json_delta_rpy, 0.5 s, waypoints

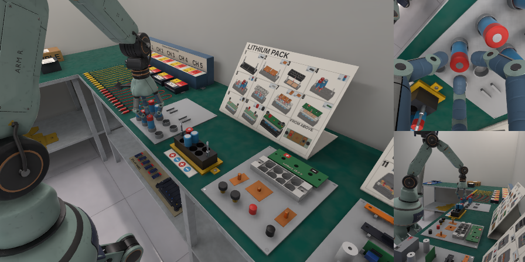R 362 206 74, 0 0 -100, 96 29 0, 34, tips 0 -25 147, 22 13 147, -22 13 147. Base. Camera 73 -491 490, 48 67 -57, 79 -62 -5

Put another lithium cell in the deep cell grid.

{"arm": {"position": {"x": 0.0, "y": 0.0, "z": -6.0}, "grip": 0.06, "thumb": {"thumb_x": 0.0, "thumb_y": 5.7, "thumb_z": -0.8}, "index": {"index_x": -6.3, "index_y": -3.5, "index_z": -0.7}, "middle": {"middle_x": 6.4, "middle_y": -3.6, "middle_z": -0.8}}}
